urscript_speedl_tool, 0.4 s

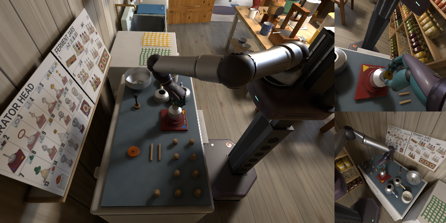R 71 636 592, -3 100 3, 91 4 -41, 23, tips 13 25 124, 24 62 125, 6 63 125, -10 43 56, -22 42 51. Base. Camera 801, 3 77 64, 100 -4 0

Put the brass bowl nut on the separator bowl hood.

speedl(in_tool([-0.003, -0.001, 0.001, 0.00, -0.01, 1.92]), a=5)
rq_move(234)
set_thumb([0.003, 0.002, -0.002])
set_index([0.000, 0.000, 0.000])
set_middle([0.000, 0.000, 0.000])
set_ring([0.000, 0.000, 0.000])
set_little([0.000, 0.000, 0.000])
set_base([0.000, 0.000, 0.000])
